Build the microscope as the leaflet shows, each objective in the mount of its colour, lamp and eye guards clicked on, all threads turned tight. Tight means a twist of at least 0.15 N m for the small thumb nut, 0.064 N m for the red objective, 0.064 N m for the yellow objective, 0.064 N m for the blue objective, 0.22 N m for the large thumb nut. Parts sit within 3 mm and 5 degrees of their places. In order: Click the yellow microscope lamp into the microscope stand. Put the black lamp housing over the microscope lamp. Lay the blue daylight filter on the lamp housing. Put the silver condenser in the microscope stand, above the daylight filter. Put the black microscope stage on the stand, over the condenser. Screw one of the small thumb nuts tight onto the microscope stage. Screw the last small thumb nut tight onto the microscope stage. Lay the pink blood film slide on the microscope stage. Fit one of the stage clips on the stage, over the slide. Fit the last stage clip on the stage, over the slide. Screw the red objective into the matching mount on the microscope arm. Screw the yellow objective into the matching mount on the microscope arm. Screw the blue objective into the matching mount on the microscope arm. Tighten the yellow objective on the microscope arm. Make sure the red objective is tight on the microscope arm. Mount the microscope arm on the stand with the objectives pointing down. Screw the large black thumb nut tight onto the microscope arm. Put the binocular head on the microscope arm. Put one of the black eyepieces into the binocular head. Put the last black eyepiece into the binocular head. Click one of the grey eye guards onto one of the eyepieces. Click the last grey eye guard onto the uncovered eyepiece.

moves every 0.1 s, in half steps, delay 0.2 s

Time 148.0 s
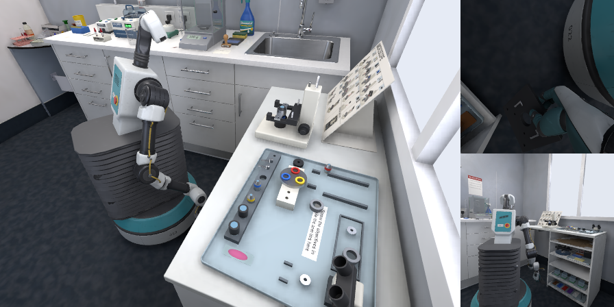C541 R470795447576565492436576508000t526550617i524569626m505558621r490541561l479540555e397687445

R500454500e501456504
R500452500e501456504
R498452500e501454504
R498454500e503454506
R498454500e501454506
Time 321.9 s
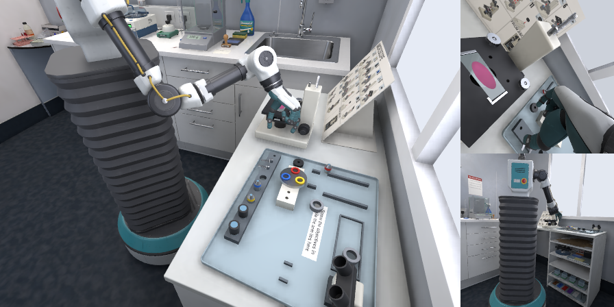C541 R538615411487596477597508478037t515509625i515578625m506544574r490540566l479539559e444583409

R476526468493482495500t500509500i500495500
R478526471493482495500t500509500i500495500
R481522473493482495500t500499500
R483520477495484495500t500503499i500492499m500500498r500500499l500501499
R485514480496488497500t500505500i500499500m499500500r500500501l500501500
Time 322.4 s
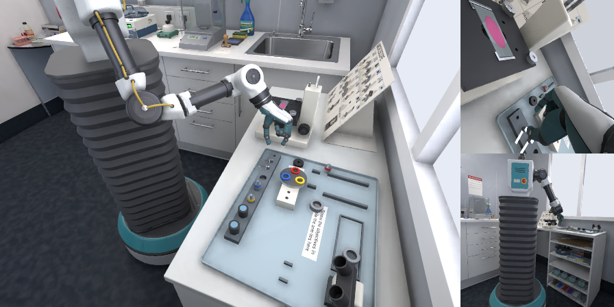C541 R533622403496595469600502494018t515522625i515567626m506544574r490540566l479539559e434583397

R486514484496490499500t500506499i500497499r500499500
R490510486496490499500t500503500i500503500m500500501r500500501l501500501
R491510489498492498500t500501500
R495506491498494498500
R495504495498496500500
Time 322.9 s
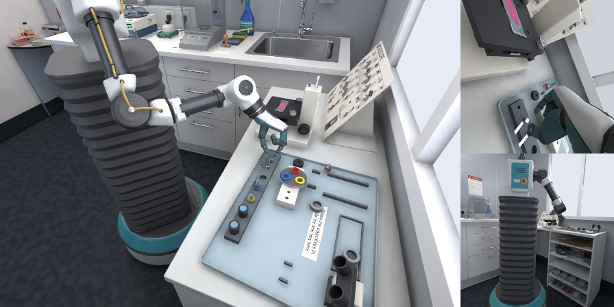C541 R530626398501594466600500503013t515527624i516565625m506544574r490540566l479539559e429580390

R496500497
R498498500500498500500
hold
hold
hold
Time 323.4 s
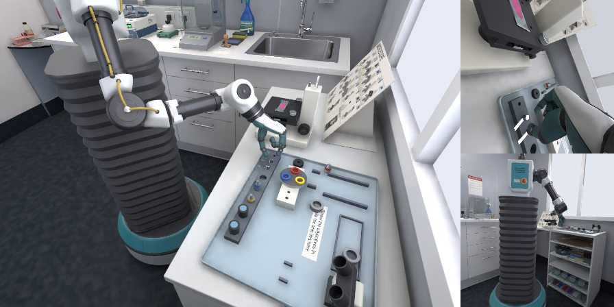C541 R529627397502594466600500506014t515527624i516566625m506544574r490540566l479539560e428579389

hold
R501498504
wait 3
R498496502500494500500
R498496502500486500500
R498498502500480500500
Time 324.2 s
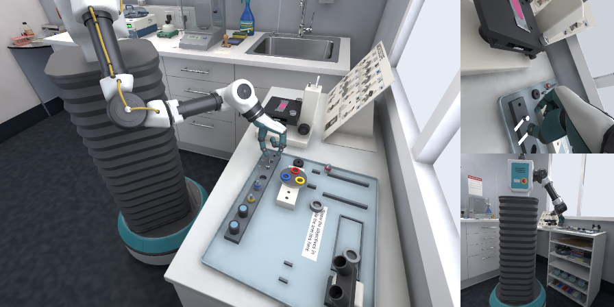C541 R530627397502594466600500506014t515527624i516566625m506544574r490540566l479539560e428579389

R498498502500478500500
R498496502500480500500
R498496502500486500500
hold
hold
